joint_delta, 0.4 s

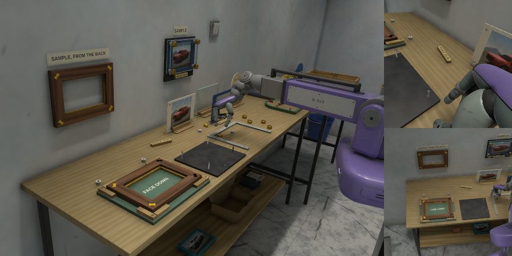R joints 31 88 92 42 -81 -41, 612 -168 86, -16 43 -89, 96 26 -4, 11, tips 15 27 122, 15 69 123, 6 36 87, -9 31 78, -18 32 70. Torso joints 587. Base. Camera 309 1113 578, 30 -88 -37, -94 -35 6

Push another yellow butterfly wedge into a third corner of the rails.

R553465570548422452503t500498500i500502500m500500500r500500499l501500501 B500500500
